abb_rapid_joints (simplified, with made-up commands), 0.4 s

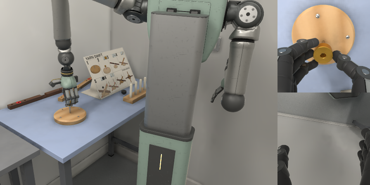R joints -15 2 -2 123 6 -108 -93, 365 -236 905, 1 0 -100, 0 100 0, 126, tips 0 -75 145, 23 74 147, 0 74 147, -23 74 147. L joints 54 133 -138 119 -13 -5 -60, -67 540 925, 1 0 -100, 50 87 1, 31, tips 0 24 146, 23 -17 146, 0 -25 147, -23 -17 146. Torso joints 885. Base. Camera -1019 -167 1477, 87 30 -39, 34 -94 5
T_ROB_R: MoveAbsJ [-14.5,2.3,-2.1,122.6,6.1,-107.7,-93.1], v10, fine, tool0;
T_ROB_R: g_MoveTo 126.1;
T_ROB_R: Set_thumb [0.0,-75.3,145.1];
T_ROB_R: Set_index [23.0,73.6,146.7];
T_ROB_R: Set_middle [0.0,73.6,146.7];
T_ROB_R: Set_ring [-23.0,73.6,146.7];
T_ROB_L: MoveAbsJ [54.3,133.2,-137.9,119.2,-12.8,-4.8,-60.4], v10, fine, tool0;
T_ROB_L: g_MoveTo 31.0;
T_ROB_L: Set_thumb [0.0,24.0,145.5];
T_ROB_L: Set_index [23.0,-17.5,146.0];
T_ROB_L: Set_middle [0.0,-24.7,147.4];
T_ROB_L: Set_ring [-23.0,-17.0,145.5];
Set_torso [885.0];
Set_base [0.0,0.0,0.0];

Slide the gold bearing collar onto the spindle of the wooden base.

T_ROB_L: MoveAbsJ [55.8,132.0,-139.6,118.1,-12.1,-5.4,-60.4], v30, fine, tool0;
T_ROB_L: g_MoveTo 15.7;
T_ROB_L: Set_thumb [0.0,18.2,144.1];
T_ROB_L: Set_index [23.0,-17.6,145.9];
T_ROB_L: Set_middle [0.0,-15.2,144.6];
T_ROB_L: Set_ring [-23.0,-17.1,145.4];
Set_base [0.1,-0.2,0.0];
